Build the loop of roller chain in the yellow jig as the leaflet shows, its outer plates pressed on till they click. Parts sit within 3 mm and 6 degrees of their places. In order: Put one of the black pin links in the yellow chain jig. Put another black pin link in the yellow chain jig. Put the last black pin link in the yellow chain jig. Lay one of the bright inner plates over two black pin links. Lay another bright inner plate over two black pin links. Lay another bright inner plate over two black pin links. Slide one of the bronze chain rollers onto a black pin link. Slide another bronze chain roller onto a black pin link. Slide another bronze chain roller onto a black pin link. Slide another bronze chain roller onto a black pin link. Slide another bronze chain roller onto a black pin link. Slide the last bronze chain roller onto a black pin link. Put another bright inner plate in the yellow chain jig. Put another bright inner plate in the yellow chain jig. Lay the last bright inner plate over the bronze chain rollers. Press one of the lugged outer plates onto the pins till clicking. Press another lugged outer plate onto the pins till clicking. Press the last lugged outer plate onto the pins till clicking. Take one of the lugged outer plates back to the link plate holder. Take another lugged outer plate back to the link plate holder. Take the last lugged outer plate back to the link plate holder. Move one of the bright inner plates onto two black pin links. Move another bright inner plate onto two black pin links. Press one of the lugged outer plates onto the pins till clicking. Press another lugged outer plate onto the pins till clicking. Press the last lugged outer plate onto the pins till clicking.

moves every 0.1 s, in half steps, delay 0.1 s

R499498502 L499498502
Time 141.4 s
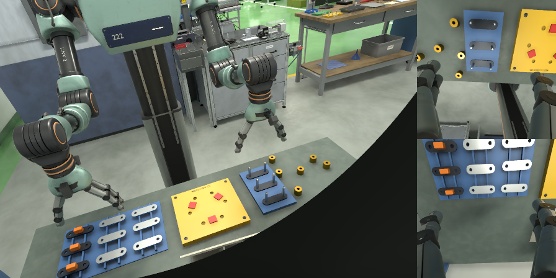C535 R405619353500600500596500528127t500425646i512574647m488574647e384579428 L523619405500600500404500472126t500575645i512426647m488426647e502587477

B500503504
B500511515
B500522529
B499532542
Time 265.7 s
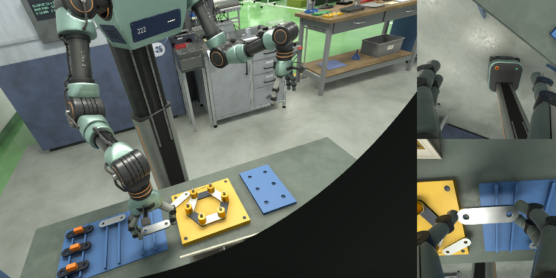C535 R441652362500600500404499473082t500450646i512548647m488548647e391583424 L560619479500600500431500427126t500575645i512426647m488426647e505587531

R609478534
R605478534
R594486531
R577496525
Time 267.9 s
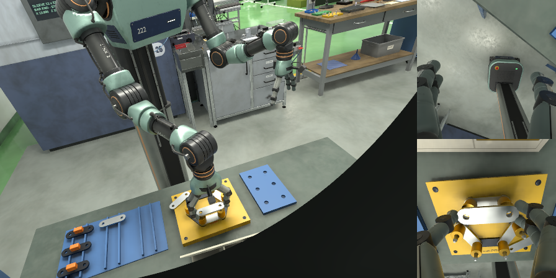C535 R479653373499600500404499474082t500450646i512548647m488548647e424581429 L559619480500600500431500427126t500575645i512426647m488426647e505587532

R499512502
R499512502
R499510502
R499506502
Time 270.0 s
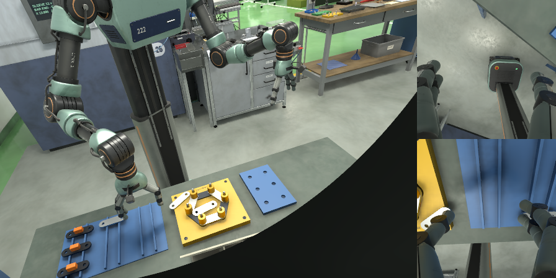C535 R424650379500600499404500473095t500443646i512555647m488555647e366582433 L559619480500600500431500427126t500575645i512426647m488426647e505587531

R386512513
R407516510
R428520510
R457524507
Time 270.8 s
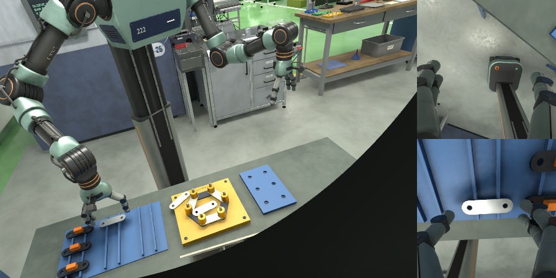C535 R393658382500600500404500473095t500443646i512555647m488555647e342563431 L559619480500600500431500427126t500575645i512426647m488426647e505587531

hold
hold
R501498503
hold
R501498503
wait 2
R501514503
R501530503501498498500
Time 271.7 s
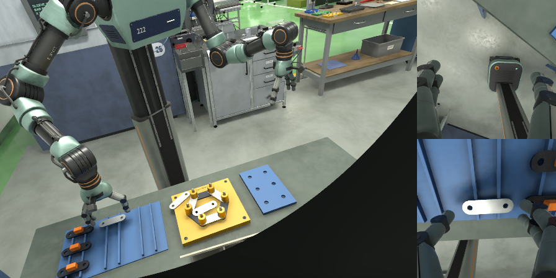C535 R393659382500600500404500473095t500443646i512555647m488555647e342563431 L559619479500600500431500427126t500575645i512426647m488426647e505587531

R501532503
R498526503
R498514503
hold
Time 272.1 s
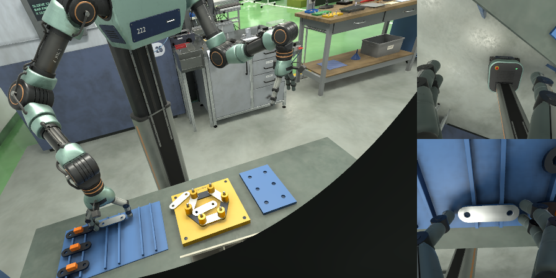C535 R393666382500600501404501472095t500443646i512555647m488555647e346569434 L559619479500600500431500427126t500575645i512426647m488426647e505587531

hold
R501498503
Rt500506500i500496500m500496500
Rt500514500i500488500m500488500
Rt500512500m500488500
Ri500497500m500495500
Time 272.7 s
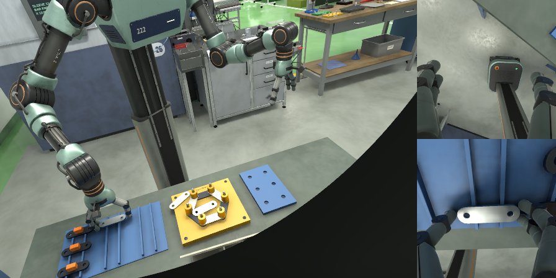C535 R393666382500600500404500472086t500449646i512552647m488552647e346569434 L559619480500600500431500427126t500575645i512426647m488426647e505587531

Rt500498500m500499500
Rt500503500i500496500m500496500
Rt500508500i500491500m500492500
Ri500492500
R499496502t500512500i500490500m500490500
R499484502i500490500
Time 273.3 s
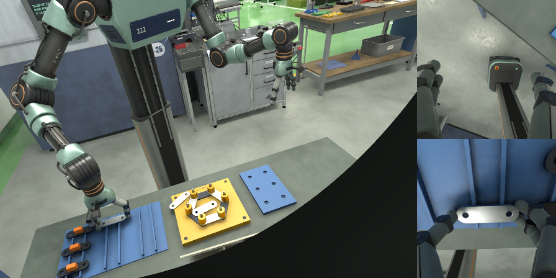C535 R393666382501600500404501472082t500450646i512549647m488548646e346569434 L559619480500600500431500427126t500575645i512426647m488426647e505587531

R503472502t500513499
R523462505499494502500
R546458511500484500500
R573464513500462500500
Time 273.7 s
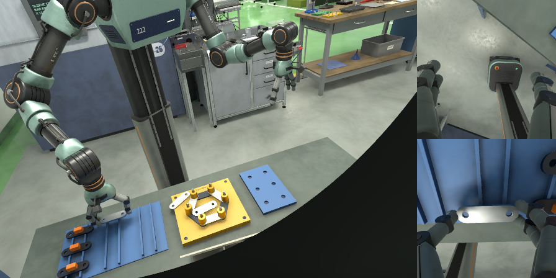C535 R395661383500600500404500470081t500450646i512548647m488548647e344567433 L559619479500600500431500427126t500575645i512426647m488426647e505587531

R593474516500440500500
R600480519500430500500
R603482518500426500500
R599482517500428500500
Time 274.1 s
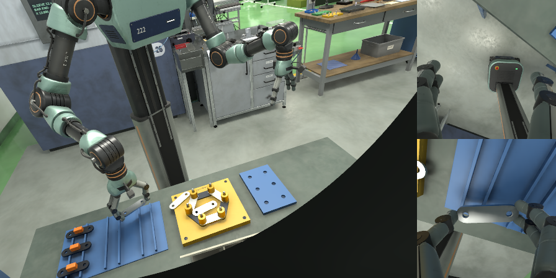C535 R417655386500600500428500430081t500450645i512548647m488548647e356577436 L559619479500600500431500427126t500575645i512426647m488426647e505587531

R599482517500428500500
R599482517500428500500
R597482516500430500500
R600482519500426500500
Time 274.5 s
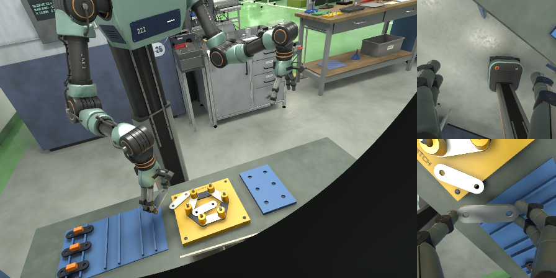C535 R439651389500600500475500403081t500450645i512548647m488548647e377588442 L559619480500600500431500427126t500575645i512426647m488426647e505587531

R600484519498426499500
R599484517498428499500
R599482517500428500500
R597482516500428500500
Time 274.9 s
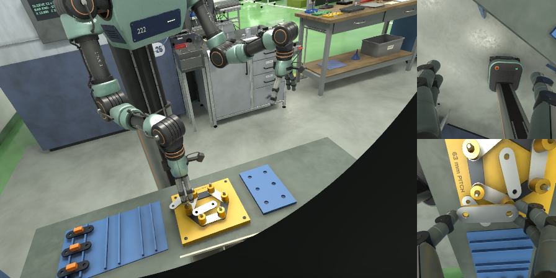C535 R458649392500600500523500403081t500450645i512548647m488548647e400592447 L559619480500600500431500427126t500575645i512426647m488426647e505587531

R591486515500432500500
R579496514500448500500
R563504513498464499500
R538512508499482497500
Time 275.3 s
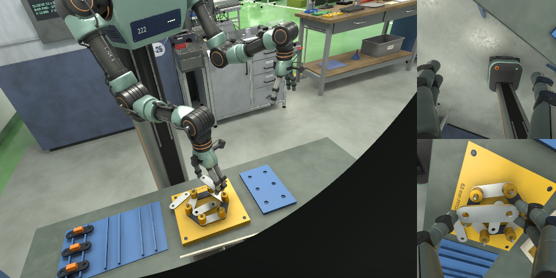C535 R480647396499600500568501427081t500450645i512548647m488548647e420589449 L560619480500600500431500427126t500575645i512426647m488426647e505587531

R517516504501494498500
hold
R499500502
hold
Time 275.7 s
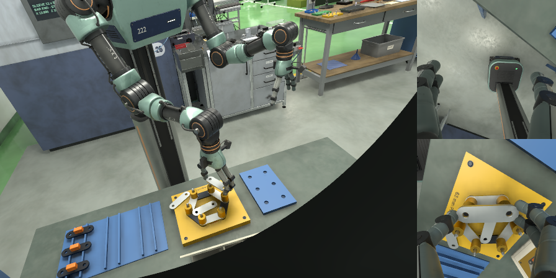C535 R484649396500600501572501431081t500450645i512548647m488548647e424587448 L559619480500600500431500427126t500575645i512426647m488426647e505587532

hold
R497498501
hold
R496500499
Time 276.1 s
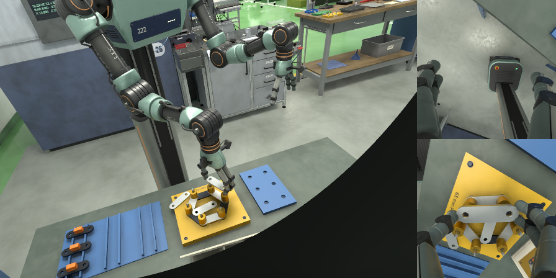C535 R484649396500600501572500431081t500450645i512548647m488548647e424587449 L560619480500600500431500427126t500575645i512426647m488426647e505587531

R496500499
R496498499
hold
hold
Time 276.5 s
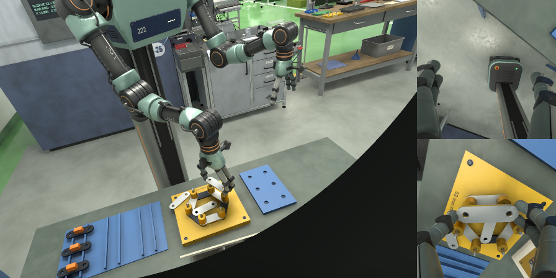C535 R484650396500600501572500431081t500450645i512548647m488548647e424587448 L559619480500600500431500427126t500575645i512426647m488426647e505587531

hold
R497504501498498499500
R497510501
R496514502500498500500
R497514501
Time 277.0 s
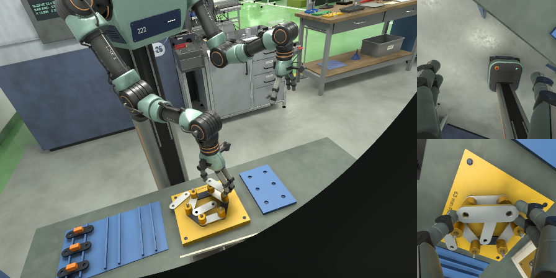C535 R484652396500600500573500432081t500450645i512548647m488548647e424587448 L559619480500600500431500427126t500575645i512426647m488426647e505587531

R497514501
R499512502
R499512502
R499510502
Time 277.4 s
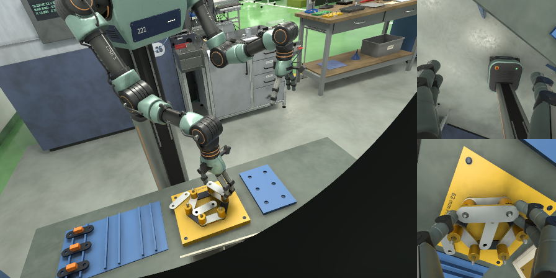C535 R484655396500600500573500432081t500450645i512548647m488548647e424587448 L559619480500600500431500427126t500575645i512426647m488426647e505587531

R497506501
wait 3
R499498502
hold
R501498503
hold
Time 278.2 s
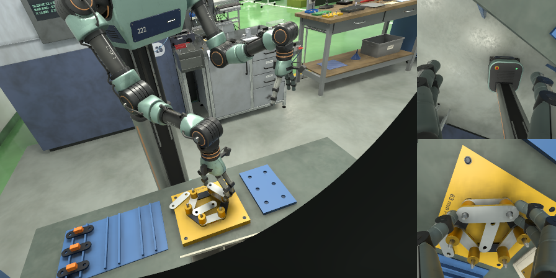C535 R484656396500600500573500432081t500450645i512548647m488548647e424587448 L559619480500600500431500427126t500575645i512426647m488426647e505587531

hold
Rt500509500i500493500m500493500
R499492502t500503500i500498500m500498500
R499476502t500499500i500501500m500501500
R499458502t500498500i500502500m500502500
R499456502t500497500i500503500m500503500
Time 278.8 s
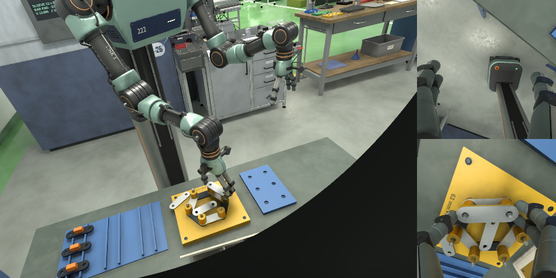C535 R484654396500600500573500432083t500449645i512549647m488548647e424587448 L559619480500600500431500427126t500575645i512426647m488426647e505587531

R496466502t500496500i500504500m500504500
R497480501t500495500i500505500m500506500
Rt500497500
hold
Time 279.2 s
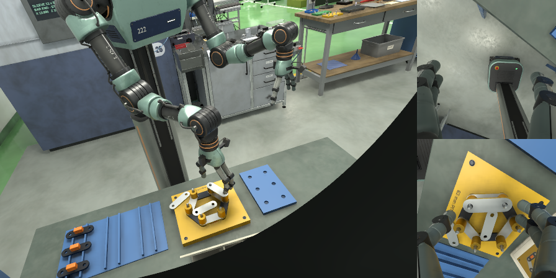C535 R484647396500600500573500432091t500445645i512553647m488552647e424587449 L559619480500600500431500427126t500575645i512426647m488426647e505587531

hold
R479498498500502500500t500508500i500496500m500496500
R458500494500506500500t500515500i500488500m500488500
R430502490500510500500m500488500
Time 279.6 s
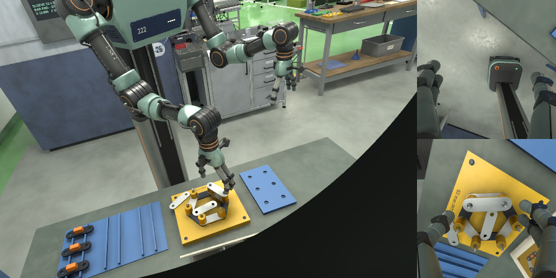C535 R482647396500600500573500432093t500445645i512554647m488555647e423588449 L560619480500600500431500427126t500575645i512426647m488426647e505587531

R407504484500514500500t500508500i500488500m500488500
R388504481500516500500i500488500m500488500
R380504478500516500500t500502500i500488500m500488500
R376506478500516500500t500504500i500488500m500488500
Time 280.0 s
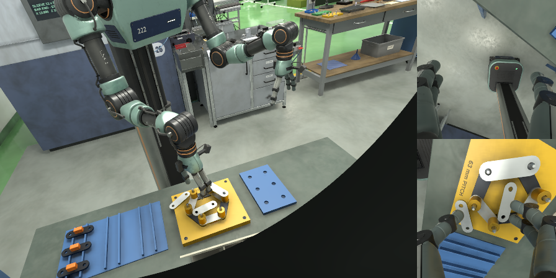C535 R464648392500600500566500425066t500458646i512540647m488540647e406591448 L559619480500600500431500427126t500575645i512426647m488426647e505587532

R378506477500516500500t500510500i500488500m500488500
R377506479500518500500t500512500i500494500m500490500
R379506480500518500500t500512500i500495500m500495500
R382504479500516500500t500501500i500498500m500499500
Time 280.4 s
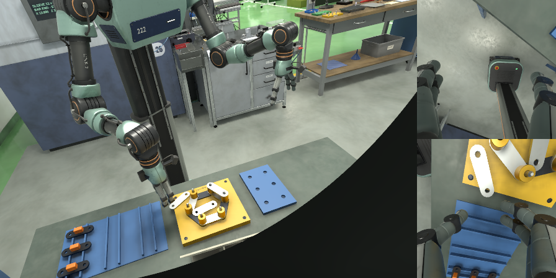C535 R436650387500600500556500417044t500466646i512527647m488527647e377588441 L559619480500600500431500427126t500575645i512426647m488426647e505587531

R377504479500516500500t500503499i500494499m500496499
R376506478500518500500t500504500i500497500m500498500
R382504479500518500500t500504499
R379504480500516500500t500507499i500496499m500496499
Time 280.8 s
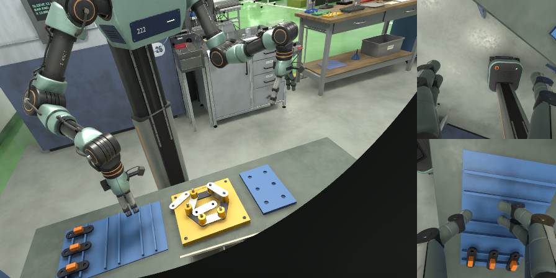C535 R410651382500600500544500410035t500471645i512523646m488523646e351572432 L559619480500600500431500427126t500575645i512426647m488426647e505587531

R381504481500516500500t500501500i500499500m500499500
R386504480500516500500t500504499i500497499m500497499
R394504483500514500500t500500501i500502501m500502501
R409504485500512500500
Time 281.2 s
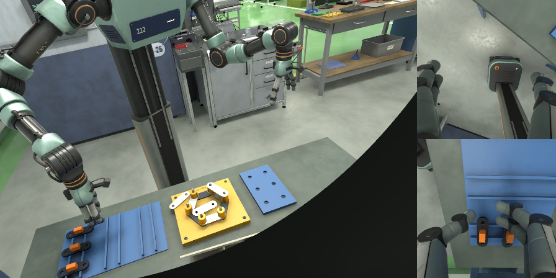C535 R384653377500600500533500405029t500476645i512521646m488521646e336549422 L559619479500600500431500427126t500575645i512426647m488426647e505587531

R430506490500510500500
R451508494i500501500m500501500
R469508499
R487504501
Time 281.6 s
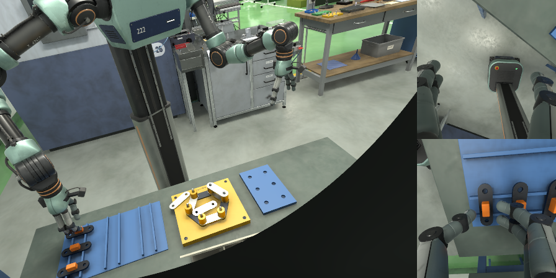C535 R368655374500600500526500403030t500476646i512523647m488523647e334539418 L559619479500600500431500427126t500575645i512426647m488426647e505587531

hold
hold
hold
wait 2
R502496504
